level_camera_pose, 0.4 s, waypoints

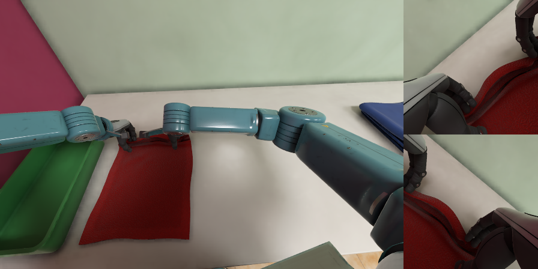R -99 459 379, -9 100 -4, -8 3 100, 36, tips 15 22 124, 21 73 126, 4 72 125. L -259 460 368, 8 100 -3, 7 -3 -100, 36, tips 15 -21 124, 21 -73 125, 4 -72 125. Base. Head -16 48. Camera 1293, 0 74 67, 100 0 0
R475615345491600496492503600036t500500500i500500500m500500500 L435615342508600497507497400036t500500500i500500500m500500500 B500500500 E500500

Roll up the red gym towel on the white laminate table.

R475615343492599493492507599040t500498500i500502500m500502500 L435615340509599494507494400040t500501500i500498500m500498500
